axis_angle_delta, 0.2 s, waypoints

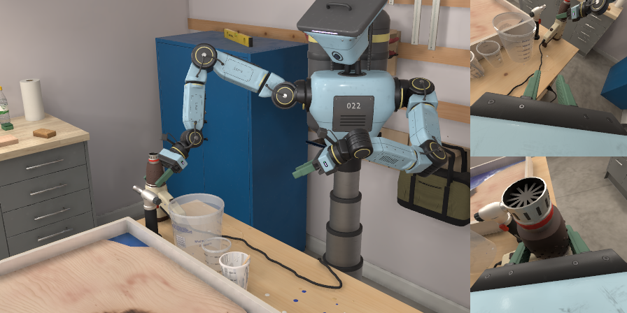R 252 -696 149, 61 -59 -54, -70 -71 -1, 62. L 421 -196 250, -21 -83 -51, -97 25 -1, 31. Camera 2045 -242 889, -94 -9 -34, -8 100 -2

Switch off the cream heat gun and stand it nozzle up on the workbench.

right position: 0.0 0.0 1.2; rotation: -0.77 -0.24 -0.60 0.1; gripper: 5.2
left position: 0.0 0.0 0.0
